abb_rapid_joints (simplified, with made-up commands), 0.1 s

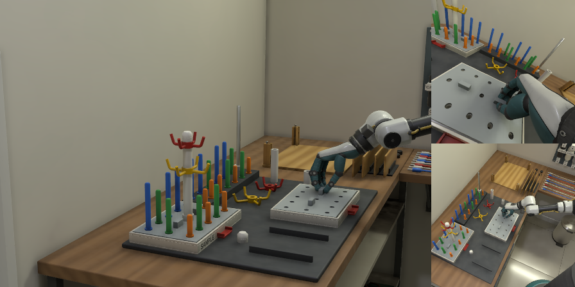R joints -14 60 87 51 -26 35, 436 -570 56, 26 19 -95, 89 -43 16, 7, tips 15 37 124, 21 59 125, 4 59 125, -13 53 121, -28 56 109. Torso joints 440. Base. Camera 785 1041 541, -4 -97 -22, -100 4 0
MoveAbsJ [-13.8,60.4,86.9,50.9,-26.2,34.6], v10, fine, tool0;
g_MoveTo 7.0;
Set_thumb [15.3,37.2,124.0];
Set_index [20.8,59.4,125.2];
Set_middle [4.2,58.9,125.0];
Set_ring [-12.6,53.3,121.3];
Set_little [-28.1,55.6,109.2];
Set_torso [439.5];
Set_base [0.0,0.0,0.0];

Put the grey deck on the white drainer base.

MoveAbsJ [-14.0,60.7,86.9,51.5,-25.9,34.4], v30, fine, tool0;
g_MoveTo 0.0;
Set_thumb [16.9,53.9,116.9];
Set_index [20.0,49.1,121.2];
Set_middle [4.6,51.9,121.6];
Set_ring [-13.0,55.1,122.3];
Set_little [-28.0,55.6,109.2];
Set_base [0.0,0.1,0.0];
